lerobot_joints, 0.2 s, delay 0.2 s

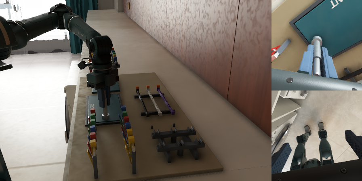R joints 112 39 -89 109 -69 98 -108, 395 -133 258, 0 0 -100, 0 -100 0, 110. L joints 56 105 -67 124 -89 76 -163, 282 451 86, 0 0 -100, 6 100 0, 15. Torso joints 489. Base. Camera 878 -189 481, -54 75 -37, 82 58 -2
{"right_j1.pos": 112.2, "right_j2.pos": 39.0, "right_j3.pos": -89.3, "right_j4.pos": 109.2, "right_j5.pos": -68.7, "right_j6.pos": 97.9, "right_j7.pos": -108.1, "right_grip.pos": 100, "left_j1.pos": 55.7, "left_j2.pos": 105.3, "left_j3.pos": -67.2, "left_j4.pos": 124.0, "left_j5.pos": -88.7, "left_j6.pos": 76.5, "left_j7.pos": -163.3, "left_grip.pos": 14, "t1.pos": 488.8, "forward.pos": 0.0, "left.pos": 0.0, "turn_left.pos": 0.0}

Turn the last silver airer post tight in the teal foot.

{"right_j1.pos": 112.2, "right_j2.pos": 39.0, "right_j3.pos": -89.3, "right_j4.pos": 109.2, "right_j5.pos": -68.7, "right_j6.pos": 97.9, "right_j7.pos": -108.1, "right_grip.pos": 100, "left_j1.pos": 55.7, "left_j2.pos": 105.3, "left_j3.pos": -67.1, "left_j4.pos": 123.8, "left_j5.pos": -88.6, "left_j6.pos": 76.5, "left_j7.pos": -163.0, "left_grip.pos": 24, "t1.pos": 488.8, "forward.pos": 0.1, "left.pos": 0.0, "turn_left.pos": 0.0}
